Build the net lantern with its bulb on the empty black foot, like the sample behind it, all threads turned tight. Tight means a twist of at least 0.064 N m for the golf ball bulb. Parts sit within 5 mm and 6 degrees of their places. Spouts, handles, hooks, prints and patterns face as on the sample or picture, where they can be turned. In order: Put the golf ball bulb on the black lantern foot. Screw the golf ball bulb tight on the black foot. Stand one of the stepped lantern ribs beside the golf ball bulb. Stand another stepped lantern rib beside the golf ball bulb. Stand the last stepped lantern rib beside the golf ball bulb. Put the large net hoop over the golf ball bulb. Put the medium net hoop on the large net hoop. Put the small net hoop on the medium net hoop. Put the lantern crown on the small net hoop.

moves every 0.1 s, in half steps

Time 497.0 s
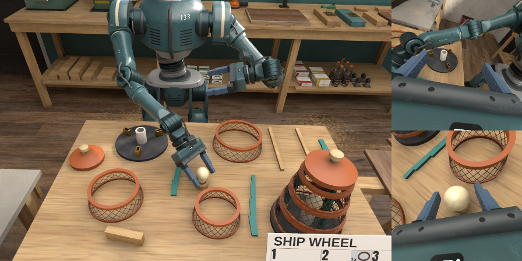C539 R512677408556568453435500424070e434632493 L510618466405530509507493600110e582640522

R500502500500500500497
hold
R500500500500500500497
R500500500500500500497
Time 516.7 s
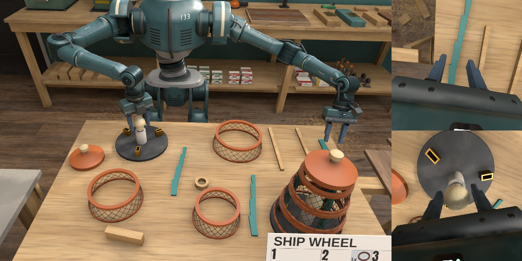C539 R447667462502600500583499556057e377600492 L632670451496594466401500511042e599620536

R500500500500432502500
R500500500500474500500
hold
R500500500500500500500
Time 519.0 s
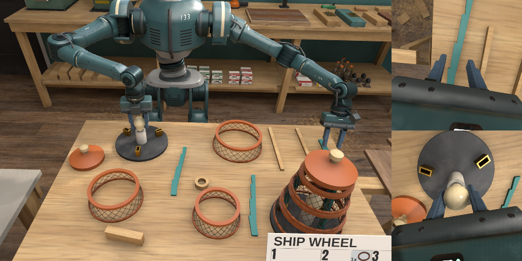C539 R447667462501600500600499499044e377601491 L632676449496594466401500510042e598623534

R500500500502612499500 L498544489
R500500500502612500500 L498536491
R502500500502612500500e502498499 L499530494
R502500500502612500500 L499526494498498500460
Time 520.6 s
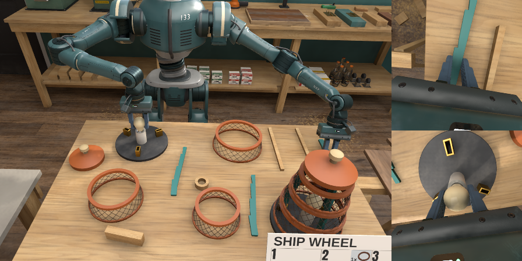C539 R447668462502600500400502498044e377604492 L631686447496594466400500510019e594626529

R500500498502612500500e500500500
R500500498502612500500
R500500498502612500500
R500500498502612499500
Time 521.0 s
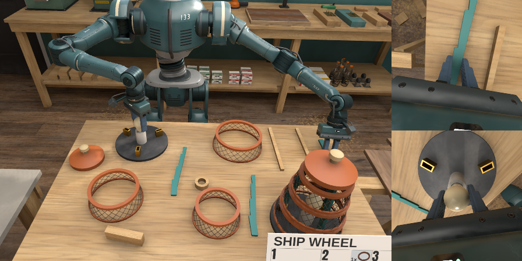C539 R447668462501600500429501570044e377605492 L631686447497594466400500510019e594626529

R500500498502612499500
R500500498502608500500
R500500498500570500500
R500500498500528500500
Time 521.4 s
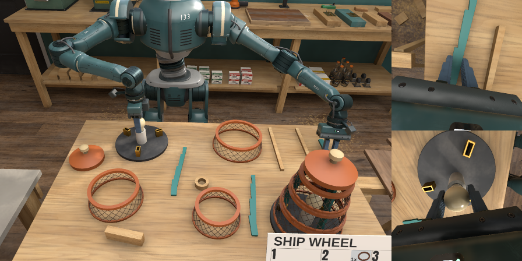C539 R447668462502600500498500600045e376607492 L631686447496594466400500510019e594626529

hold
R500500498500502500500
hold
R502500499500502500518 L500498500
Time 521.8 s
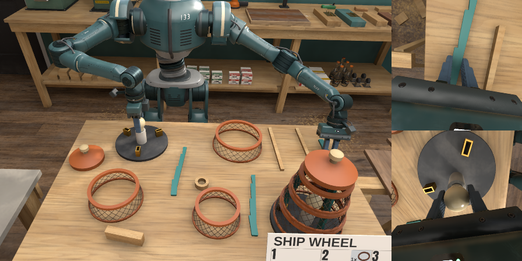C539 R447668462502600500501500600044e376607492 L631686447496594466400500510019e594626529

L498484500
R500500498500500500500 L494466501500502502500
L475450502497510503500
R500496502 L450442505495518505500e520490538
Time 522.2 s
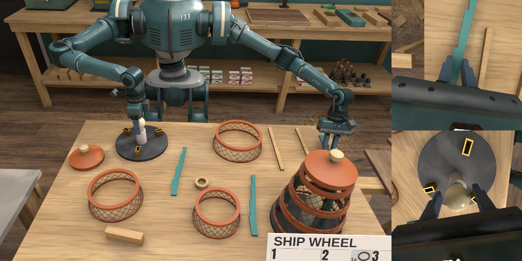C539 R447668462502600500502500600062e377607492 L628679447494593465401499514019e596624532

R500480502 L418446508494530507500e518494545
R500460500500500500497 L395454510493538511500
R502436499498498500500 L384460512491542512500
R506422499497492497497e496458499 L382460512489544512500
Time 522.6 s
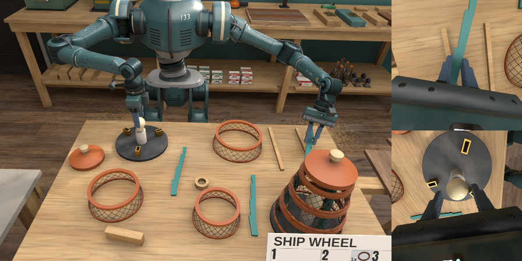C539 R448658462502600499501501600056e376603492 L606669449479591463409495540019e600622541

R524430493487474487500 L383460510489544512500
R542450485478456479497 L382460512489542512500
R554462482473446473500 L382458512487542511500
R556464480470444470497 L383458510485542513500
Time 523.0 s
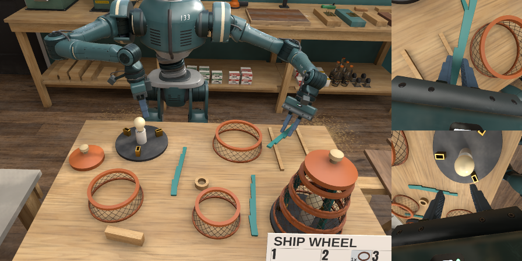C539 R456647459520597487471518594050e375599493 L582661451461585465425493566019e602621545

R557464483470442470500 L383458510483540512500
R557466485470442470497 L382458512483540512500
R557464485470444470500 L382458512480538514500
R557464485470444470497 L383456510478538513500
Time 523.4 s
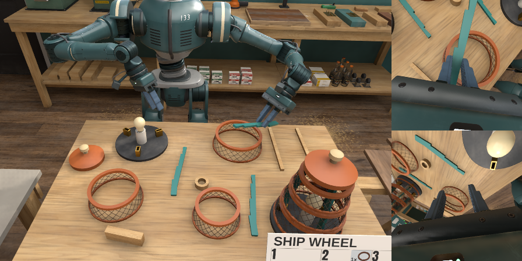C539 R468640456547586481444546569044e373603494 L557652454444577468447498585019e601623544

R557462486469442472500 L387458511478538513500
R556462488469442472497 L389458511478536513500
R556462490470442470500 L401464510481532512500
R553462492470442470497 L418468510484526509500
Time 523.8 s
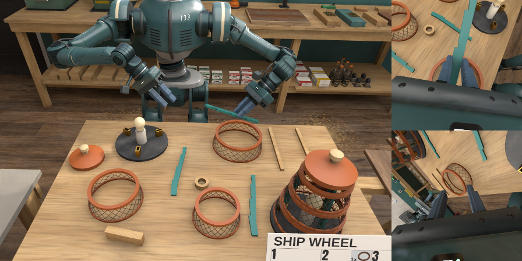C539 R480632454570571489435569531038e375608493 L535644456431567472470508595019e597629539

R553462492470442470500 L441478507488520507500
R551462491470444470500 L460486505492512506500
R546466494473450473500 L479492501497506503500
R540472497476458478500
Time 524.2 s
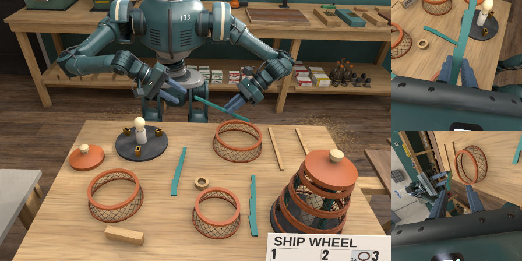C539 R490624452584555506446584493038e383615490 L528641457427564475477511597019e595632536

R529480499481468483500
R519486498486478489497
R508492500493488494497
hold
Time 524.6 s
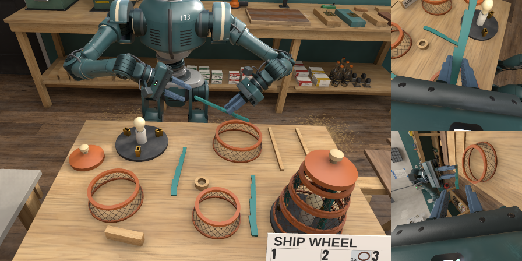C539 R494622452586549514454586479035e389617489 L528641457427564475477511597019e595632536

R500500500
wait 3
R511508505500500502500
R525516508500502502500
R539524511500502502500
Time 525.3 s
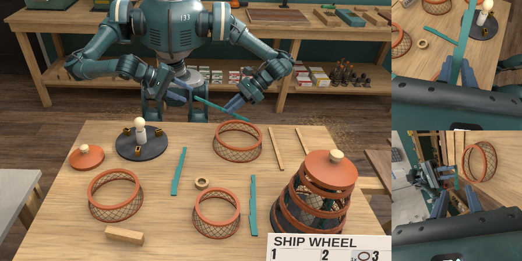C539 R496623453585550514453586479035e390618488 L528641457427564475477511597019e595632536

R547528511501502502500
R549530509
R546528507
R538524505
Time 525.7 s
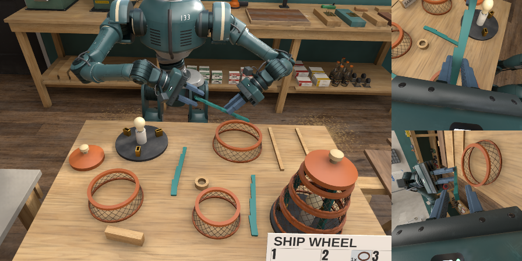C539 R506629455585551513452585480035e397620487 L528641457427564475477511597019e595632536

R528518504
R514508503
hold
hold
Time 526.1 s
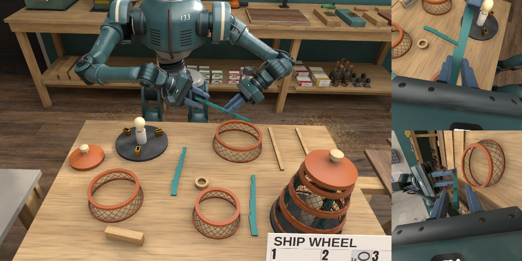C539 R509631456585551513452585480035e399621487 L528641457427564475477511597019e595632536

R500500500500500500465
hold
hold
hold
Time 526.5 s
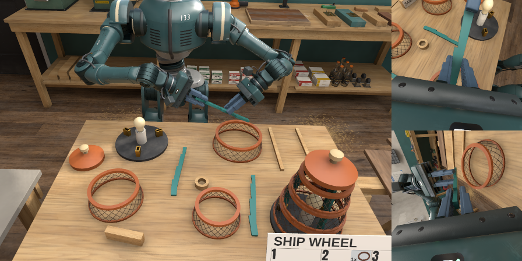C539 R509631456585551513452585480014e399621487 L528641457427564475477511597019e595632536

hold
R500502498
hold
hold
hold
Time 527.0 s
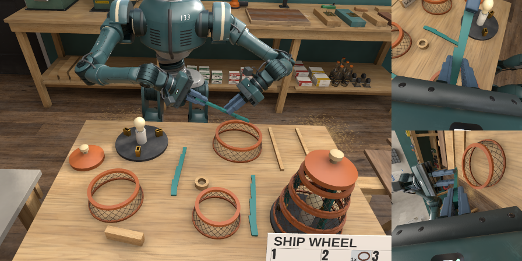C539 R509631456585550514453586480008e400621487 L528641457427564475477511597019e595632536

R500502500 L500498502498500500523
hold
hold
hold
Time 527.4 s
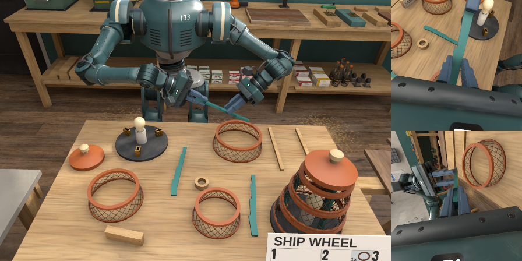C539 R509631456585550514453586479008e399621487 L528641457427564475477512597019e595632536

hold
hold
hold
hold
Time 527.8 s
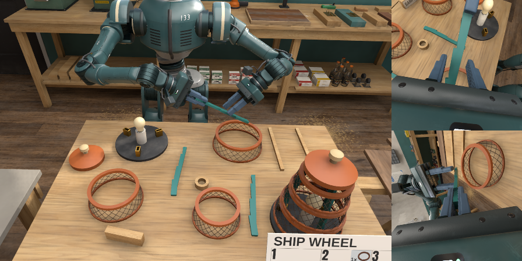C539 R509631456585551513452585480008e400621487 L528641457427564475477512597042e595632536

hold
hold
L508494502
L521482507
L518476502504492499500
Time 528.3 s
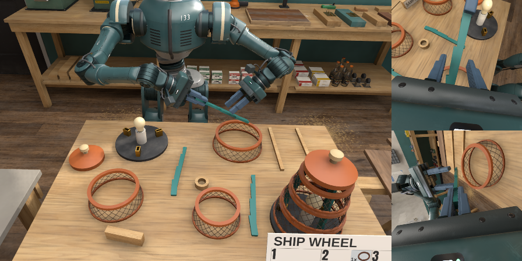C539 R509631456585551513452585480008e400621487 L530640457427564475477512597042e596631537

L497478487512476494500
R490498506499500504500 L462490469519458490500
R476496515498502510500 L429504453524444487500e461510427
R456494529497506520500 L410520444524438487500e438522405
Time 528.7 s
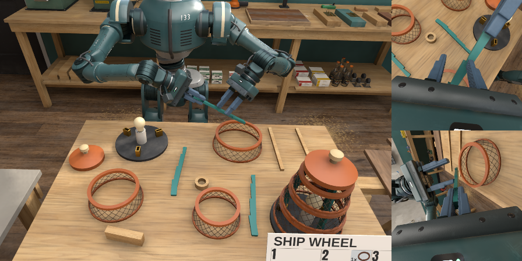C539 R507631457583554512449583479008e397619487 L524638452440572465453503588042e593630529

R437490543499508529500 L403530442521434488500e421526399
R429478566501506533500 L399546441517432490500e406530402
R420470572498504534500 L403564442514432491500e393536413
R403468555495508538500 L412580447510434492500
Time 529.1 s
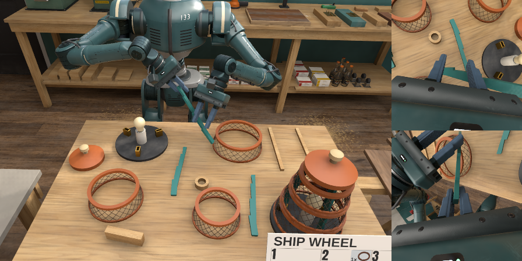C539 R489629468563578504424563483008e385606488 L502647439468582452415497553042e574635509

R392474530496510544500 L415582449508436494500
R391478499495512548500 L426576456505442495500
R396474470495512550500 L440572466503452495500
R398474443493514550500 L458564476501466496500
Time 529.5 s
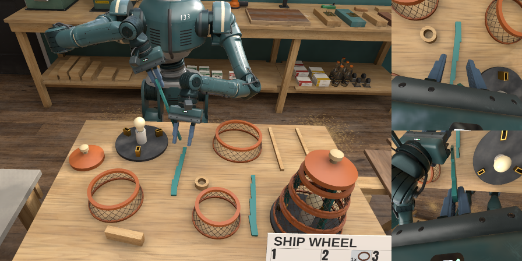C539 R467624466532595496406532489008e379593491 L488662430490584447402499518042e553641500

R401474424491514547500 L478554489500482498500e471502491
R409484421492514543500 L493538496e499494496
R428500432494512536500 L500516498500498500500e505494497
R448518451496508526500
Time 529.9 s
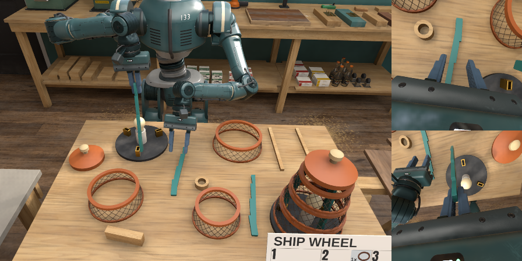C539 R450622451504599489400504497007e381584491 L486668429493585447401500512042e550641498

R471528473497504514500
R490526491
R499514498500500502500
R500504500
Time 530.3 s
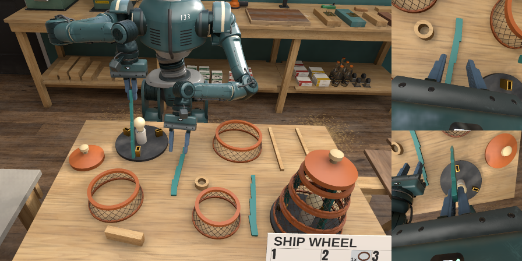C539 R447627449500599488400500498007e381586491 L486668429493585447401500512042e550641498

hold
hold
R501498506508500500500
R499496512516498500500
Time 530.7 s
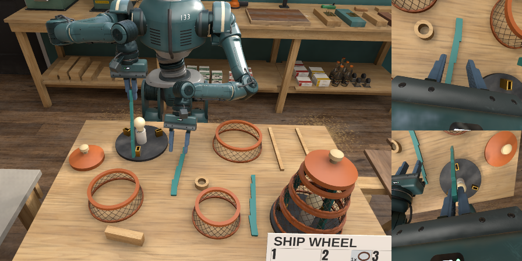C539 R447626450500600492400500498007e381586490 L486668429493585447401500512042e550641498

R500494518527498500500
R499492520531496501500e520494492
R500492518529496501500e517486496
R499494514520498501500e513488497
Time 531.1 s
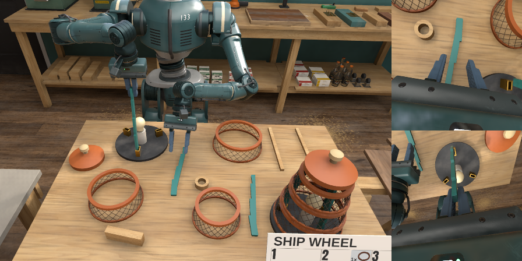C539 R447625454499599512400500496007e385584489 L486668429493585447401500512042e550641498

R499496506510500500500e507496497 L500500500
R500500502
hold
hold
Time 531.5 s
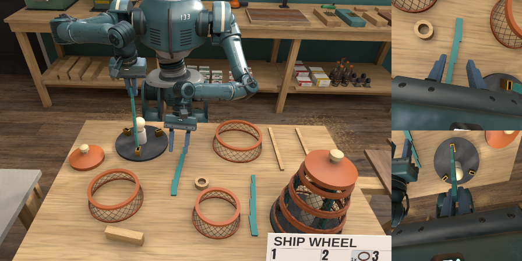C539 R447625454499599515400500496007e386584489 L486668429493585447401500512042e550641499

R500506500e498498501 L501514494
R500514502e495496503 L500530490
R498518501e495494503 L500546484
R498518500e497490503 L500552482502500499500
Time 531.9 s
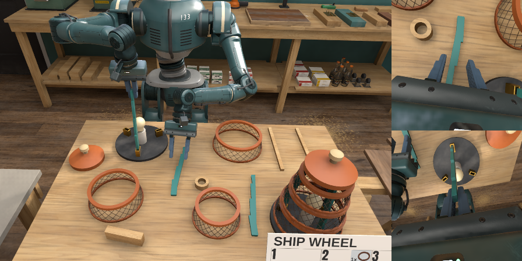C539 R447628454499599515400500496007e385583489 L486675427493585447401500512042e549642499

R500516500e498498501 L502548484
R500516500e498504500 L501536488
R500522500 L500530490
R500526500 L500528492
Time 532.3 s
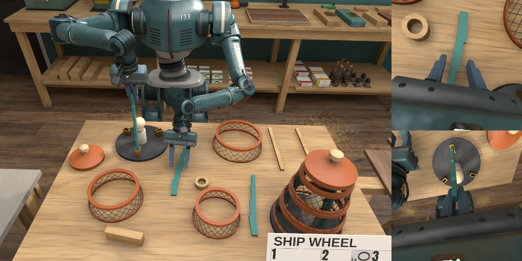C539 R447632454499599515400500496007e385584489 L486683424494585448401500512042e547644500

R500530500 L499524494
R500526500 L497518495
R500518500 L499512498
hold
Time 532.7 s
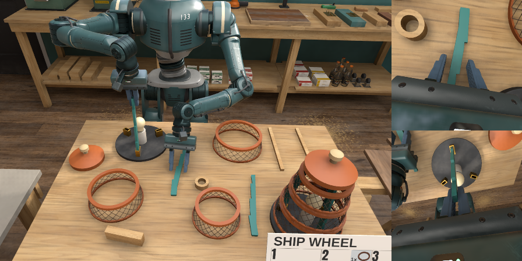C539 R447636455499599514400500496007e384586489 L486686423494585448401500512042e546645500

hold
L500500498500500500460
L500502498500500500460
L500502498500500500462e505494495
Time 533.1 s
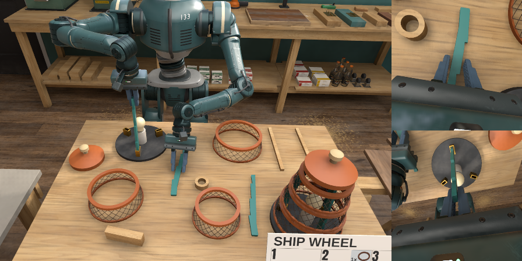C539 R447636455499599514400500496007e384586489 L486687423494585448401500512024e546645500

Le505492495
hold
hold
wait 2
R500506500500500500519 L500482500500498502500
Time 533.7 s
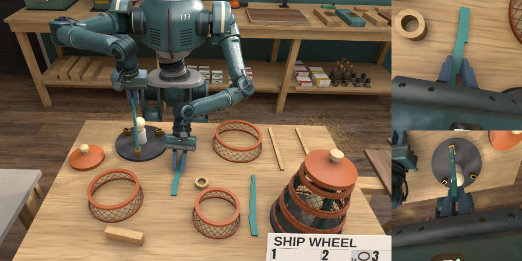C539 R447636455499599514400500496007e384586489 L486687423494585448401500512019e547644500

L502462500501496504500
L507442497505484514500
R500496500 L515432497511470525500
R500480500 L523432499514456536500
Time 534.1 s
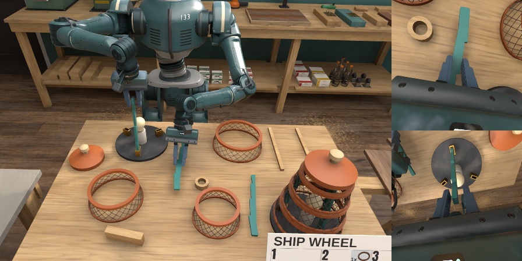C539 R447636455499599514400500496026e384586489 L487676423491586450400490501019e548642499

R500458498500500500510 L529438499518446545500
R509436496499500498500 L529446499519442550500
R523428491494498492500 L530444497519442552500
R560442473482496479500 L530442497519442552500
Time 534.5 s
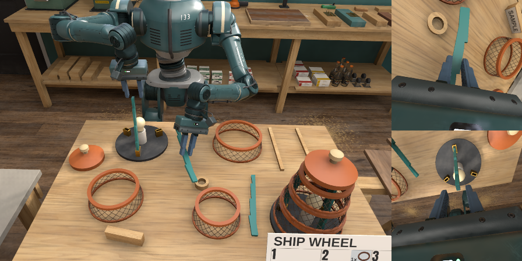C539 R449625453502599512400502495036e386581489 L493664423480587456418460460019e551642500

R596464457472496469500 L530442495521440552500
R611478448466496461500 L530444495521440552500
R602484452462496458500 L528444494519444550500
R581486459461494458500 L524448495517450543500
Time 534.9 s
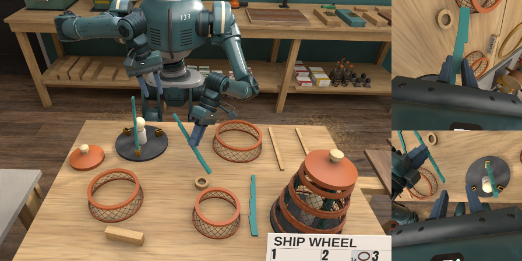C539 R467619445523597494403522490036e391582487 L499653422467584456455446429019e552644501

R563488469462496460500 L519456496514456536500
R542492479465496463500 L515468495510468527500
R526494486468496468500 L511478496508478518500
R515496489477498476500 L504488499504488509500
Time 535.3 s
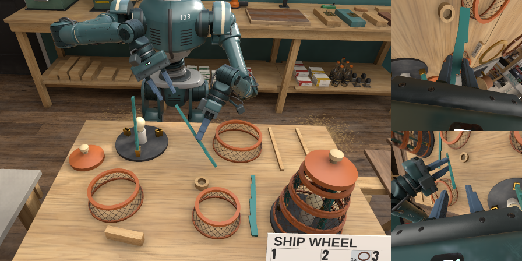C539 R479617439551581470414545477036e385588489 L503644421460579454492447416019e551644502

R510498492483498484500
R507500497
R502500499497500497500
hold
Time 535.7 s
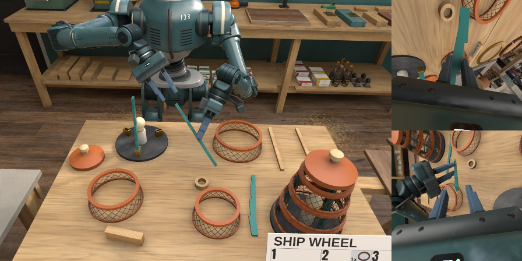C539 R481616438557574465418550473036e382590489 L503644421460579453495447415019e551644502

hold
R509512498
R519526496
R528540492
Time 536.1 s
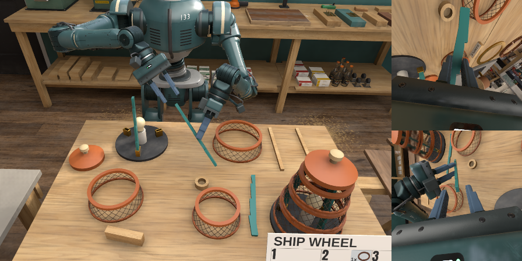C539 R483619438557574465418550473036e383591489 L503644421460579453495447415019e551644502

R532544487
R533546483
R531542481500502502500
R527536482
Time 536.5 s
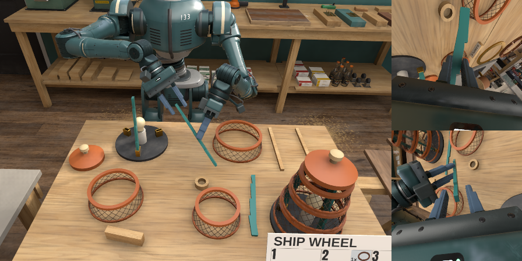C539 R489628435556575464417549473036e390595486 L503644421460579453495447415019e551644502

R519524488500500500500e522504493
R510514494 L500500500
hold
hold
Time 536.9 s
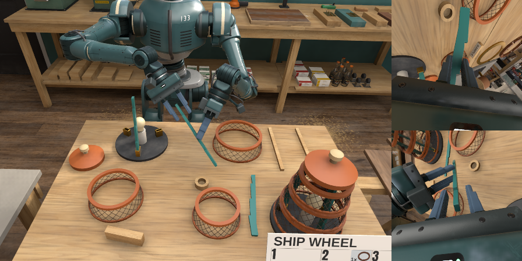C539 R492631433556575464417549473036e392596485 L503644421460579453495447415019e551645501

R500500500500500500464
hold
hold
hold
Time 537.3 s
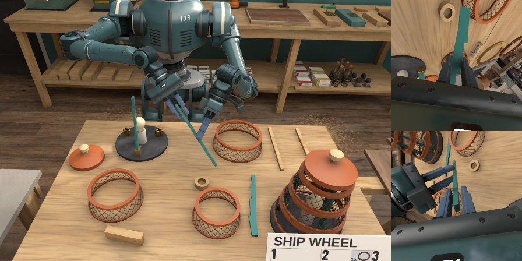C539 R492631433556575464417549473014e392596485 L503644421460579453495447415019e551645501

hold
hold
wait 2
L500500500500500500523
hold
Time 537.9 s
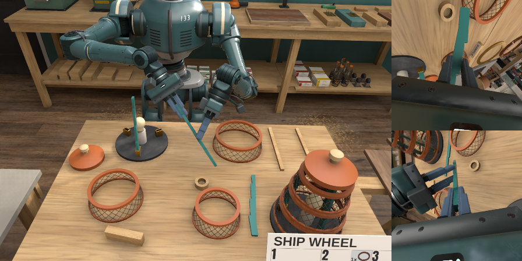C539 R492631433556575464417550473008e392596485 L503644421460579453495447415022e551645501

hold
hold
hold
hold
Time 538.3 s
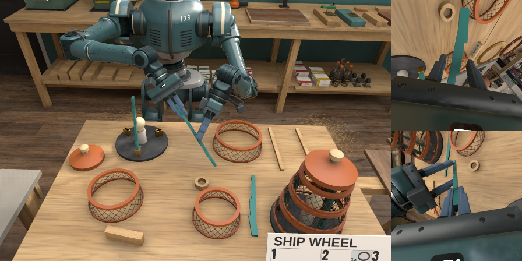C539 R492631433556575464417549473008e392596485 L503644421460579453495447415042e551645501

L505492505
L513476513
L528472513496508493500
L549484503490522479500
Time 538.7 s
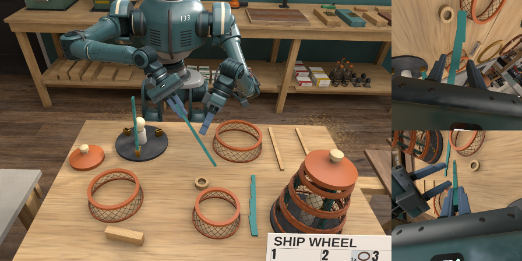C539 R492631433556575464417549473008e392596485 L507640423461579453489445417042e553644501

R497500503500494502500 L563508484484538463500
R491496512496482507500 L572532463478550452500
R480492524493468513500 L575550450474556445500
R471488534491454521500 L576554446472558442500
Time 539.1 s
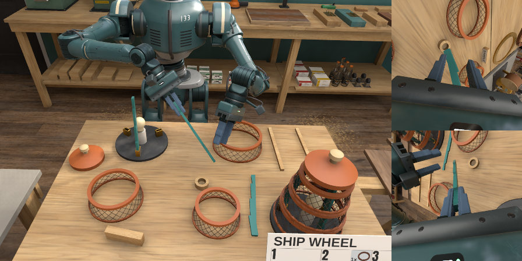C539 R489630437556577471420543458008e391596486 L522647415473584452443446438042e562638501

R465488543490442526500 L576554446472558442500
R462486551489432530500 L576552446472558442500
R457484554487426530500 L577554444472558442500
R455484553486426532500 L575552443472560442500
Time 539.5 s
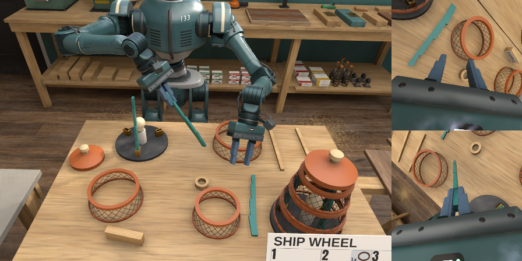C539 R481627447549587490443522421008e388593487 L538658404486582445407470479042e567634502

R453486551486426532500 L568550448473554447500
R453484551488426532500 L557548456476548453500
R451484550488428532500 L540546468483534465500
R450484548486426532500 L523542483490518481500
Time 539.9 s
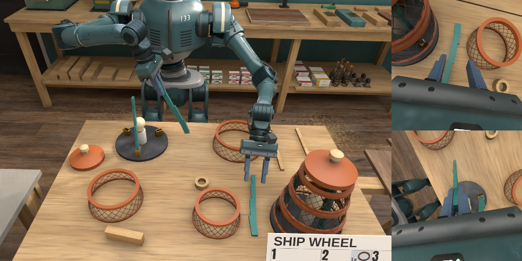C539 R471624457529596502488506401008e387588488 L549668395492577437401498511042e569633503

R450484548486426532500e499464506 L506530493496508493500
R450484546486428532500e499466506 L500514498
R453490542489432530500
R459504536490440526500 L500502502
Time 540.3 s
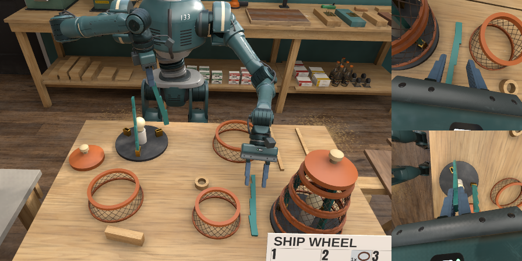C539 R460622466507600502538499407008e386582489 L549670395492577436401500513042e568634503

R472518524493456521500
R485532513495476511500
R495532505
hold
